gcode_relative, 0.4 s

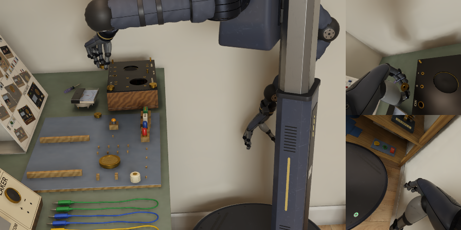R 70 -265 534, -33 -3 -94, 94 7 -33, 96, tips 15 -12 123, 21 106 124, 4 106 125, -13 107 122, -28 104 102. L 574 59 928, 0 0 -100, -90 44 0, 16, tips 15 -32 124, 24 -63 125, 6 -63 125, -10 -42 56, -22 -42 51. Base. Camera -462 1712 1658, 38 -82 -44, -91 -41 -4

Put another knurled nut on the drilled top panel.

T2 G91 G1 X17.9 Y-77.9 Z10.1 A-0.2 B0.0 C10.2 S1.2
